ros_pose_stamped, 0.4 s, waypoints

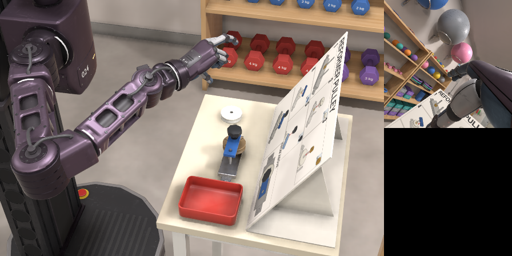R 460 -64 279, 52 60 -61, 41 45 79, 81, tips 13 -11 103, 20 89 104, 6 90 105, -9 34 56, -18 33 50. Base. Camera 643 -1116 1063, -17 72 -68, 98 21 -3
pose: {position: {x: 0.4601, y: -0.0640, z: 0.2788}, orientation: {x: 0.321, y: 0.838, z: 0.415, w: 0.149}}
gripper: {position: 0.0806}
thumb: {thumb_x: 0.0126, thumb_y: -0.0106, thumb_z: 0.1032}
index: {index_x: 0.0198, index_y: 0.0890, index_z: 0.1043}
middle: {middle_x: 0.0056, middle_y: 0.0896, middle_z: 0.1053}
ring: {ring_x: -0.0085, ring_y: 0.0337, ring_z: 0.0557}
little: {little_x: -0.0182, little_y: 0.0330, little_z: 0.0502}
base: {forward: 0.0000, left: 0.0000, turn_left: 0.000}

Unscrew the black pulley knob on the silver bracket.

pose: {position: {x: 0.4548, y: -0.1141, z: 0.2039}, orientation: {x: 0.623, y: 0.692, z: 0.342, w: -0.127}}
thumb: {thumb_x: 0.0125, thumb_y: -0.0103, thumb_z: 0.1033}
index: {index_x: 0.0192, index_y: 0.0890, index_z: 0.1043}
ring: {ring_x: -0.0086, ring_y: 0.0343, ring_z: 0.0556}
little: {little_x: -0.0181, little_y: 0.0330, little_z: 0.0502}
base: {forward: -0.0001, left: -0.0002, turn_left: 0.000}
